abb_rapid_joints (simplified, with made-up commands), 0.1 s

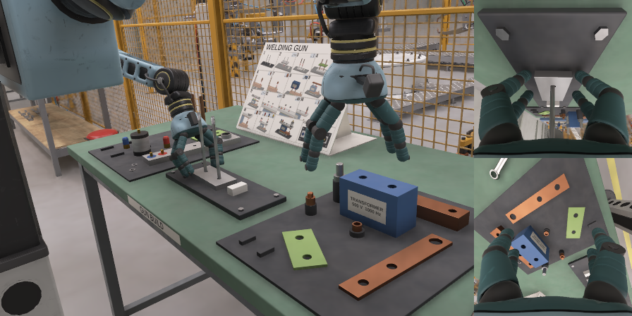R joints 51 99 -64 128 -93 77 63, 335 -383 166, 0 0 -100, -85 53 0, 112, tips 19 -66 131, 19 66 131, -19 66 131, -19 -66 131. L joints 49 55 -87 118 -112 48 60, 334 73 30, -1 -50 -87, 100 -2 -1, 63, tips 18 40 131, 19 -40 131, -19 -41 131, -19 41 131. Torso joints 804. Base. Camera -129 -778 381, 52 79 -33, 81 -58 -9
T_ROB_R: MoveAbsJ [51.3,98.7,-63.8,128.0,-93.2,76.9,62.8], v10, fine, tool0;
T_ROB_R: g_MoveTo 111.7;
T_ROB_R: Set_thumb [18.6,-65.9,131.1];
T_ROB_R: Set_index [18.6,65.7,131.2];
T_ROB_R: Set_middle [-18.6,65.8,131.2];
T_ROB_R: Set_ring [-18.6,-65.8,131.2];
T_ROB_L: MoveAbsJ [48.6,54.6,-87.4,118.4,-111.6,48.1,60.0], v10, fine, tool0;
T_ROB_L: g_MoveTo 63.2;
T_ROB_L: Set_thumb [18.2,39.9,130.9];
T_ROB_L: Set_index [18.6,-39.5,131.0];
T_ROB_L: Set_middle [-18.6,-40.7,131.1];
T_ROB_L: Set_ring [-18.6,40.5,131.2];
Set_torso [804.1];
Set_base [0.0,0.0,0.0];

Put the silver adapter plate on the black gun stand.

T_ROB_R: MoveAbsJ [51.3,98.6,-63.7,128.0,-93.2,77.0,62.8], v10, fine, tool0;
T_ROB_R: Set_thumb [18.6,-65.8,131.2];
T_ROB_R: Set_middle [-18.6,65.7,131.2];
T_ROB_R: Set_ring [-18.6,-65.7,131.2];
T_ROB_L: MoveAbsJ [48.8,54.6,-87.3,118.7,-111.3,48.4,60.1], v20, fine, tool0;
T_ROB_L: g_MoveTo 71.8;
T_ROB_L: Set_thumb [18.7,42.9,131.2];
T_ROB_L: Set_index [18.6,-43.9,131.0];
T_ROB_L: Set_middle [-18.6,-39.3,131.1];
T_ROB_L: Set_ring [-18.6,38.6,131.2];
Set_base [0.0,-0.2,0.0];
